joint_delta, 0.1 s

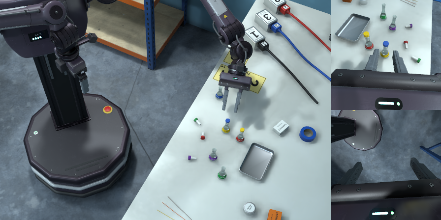R joints 133 10 -97 119 -68 37 95, 303 37 247, -1 0 -100, 95 31 -1, 110. L joints 26 95 -60 82 -6 40 69, 505 524 83, 67 -47 -57, -57 -82 0, 31. Torso joints 688. Camera 1343 -44 1527, -52 20 -83, 37 93 -1

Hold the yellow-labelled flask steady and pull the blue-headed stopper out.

L499497500499499498498500
